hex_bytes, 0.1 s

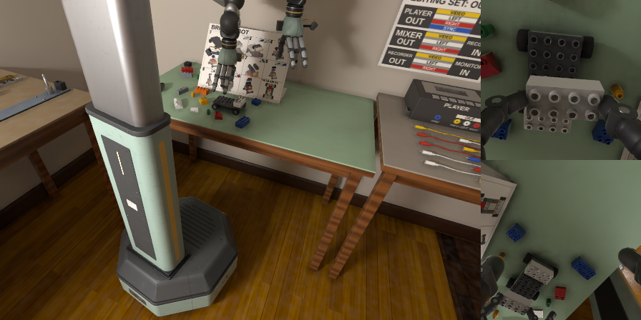R 196 318 1020, 0 100 0, 30 0 -95, 100, tips 0 -59 145, 23 103 129, 0 58 147, -23 103 129. L -26 453 1073, -1 100 -3, 34 3 94, 57, tips 0 41 145, 23 -89 140, 0 -34 146, -23 -82 144. Base. Camera 1299, 4 63 78, 100 -7 0

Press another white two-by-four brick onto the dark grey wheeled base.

8028078008008008003598008008008008008008008008008008008007757C7866804806814AAA800800800800800800800800800800800800800800800
